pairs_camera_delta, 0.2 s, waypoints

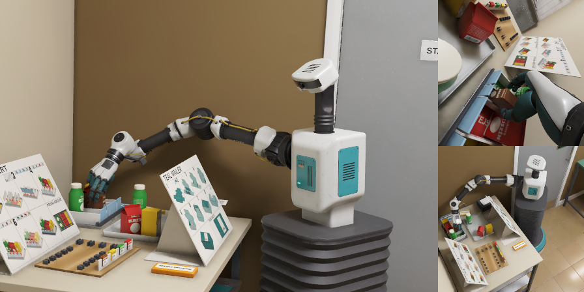R -442 183 2184, -39 90 19, -20 12 -97, 51, tips 15 14 125, 24 80 126, 7 80 125, -10 39 64, -21 39 59. Base. Camera 1470, 5 -99 -14

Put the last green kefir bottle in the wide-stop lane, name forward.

position x=+16 y=-27 z=-5 rotation rx=+0.3 ry=-5.2 rz=-2.6 grip=+1 thumb thumb_x=-1 thumb_y=-1 thumb_z=+0 index index_x=+0 index_y=+1 index_z=+0 middle middle_x=+0 middle_y=+0 middle_z=+0 ring ring_x=+0 ring_y=+1 ring_z=+1 little little_x=+0 little_y=+1 little_z=+0 | base forward=+0 left=+0 turn_left=+0.0
